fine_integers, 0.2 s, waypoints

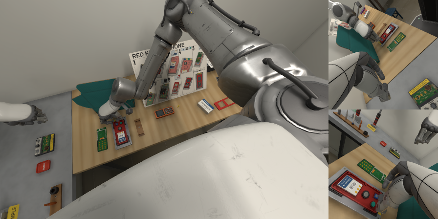R 471 66 852, 0 0 -100, 16 99 0, 7, tips 17 34 123, 19 68 124, 7 47 80, -10 43 71. L 562 339 957, 29 18 -94, 16 96 24, 2, tips 17 -37 122, 19 -64 124, 7 -47 81, -11 -43 71. Base. Head -29 60. Camera 114 -30 1443, 43 -24 -87, -48 -87 0
47074,6584,85182,-2510,-31312,-29,736,1687,3370,12253,1871,6767,12406,659,4684,8027,-1049,4344,7089,56234,33880,95720,2730,28402,3101,224,1747,-3724,12225,1882,-6417,12407,719,-4720,8051,-1061,-4333,7111,0,0,0,-5060,10486

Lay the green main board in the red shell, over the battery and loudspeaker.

47128,6643,84701,-2375,-31339,-442,773,1728,3377,12257,1866,6754,12398,627,4698,7971,-1050,4344,7099,56239,33885,95718,2733,28402,3120,245,1792,-3800,12230,1879,-6402,12400,715,-4729,8071,-1064,-4335,7069,0,0,0,-5059,10485
